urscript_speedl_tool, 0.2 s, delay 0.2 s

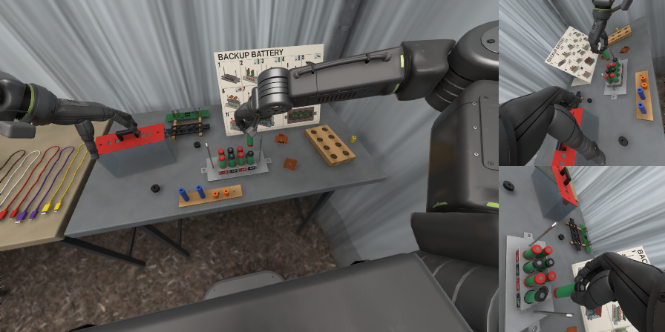R -1 355 406, 17 97 19, -75 0 66, 14, tips 13 26 104, 20 52 105, 5 53 105, -8 36 47, -18 35 43. L -303 279 282, 0 100 0, -56 0 -83, 81, tips 13 10 103, 18 -89 104, 3 -90 105, -11 -90 102, -24 -88 86. Base. Camera 506, 0 80 61, 100 0 0

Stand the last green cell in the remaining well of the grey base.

speedl(in_tool([0.021, -0.001, 0.098, 0.00, 0.02, 0.00]), a=5) # right
rq_move(253) # right
set_thumb([0.000, 0.000, 0.000]) # right
set_index([0.000, 0.000, 0.000]) # right
set_middle([0.000, 0.000, 0.000]) # right
set_ring([0.000, 0.000, 0.000]) # right
set_little([0.000, 0.000, 0.000]) # right
speedl(in_tool([0.000, 0.000, 0.000, 0.00, 0.00, 0.00]), a=5) # left
rq_move(0) # left
set_thumb([0.000, 0.000, 0.000]) # left
set_index([0.000, 0.000, 0.000]) # left
set_middle([0.000, 0.000, 0.000]) # left
set_ring([0.000, 0.000, 0.000]) # left
set_little([0.000, 0.000, 0.000]) # left
set_base([0.000, 0.000, 0.00])
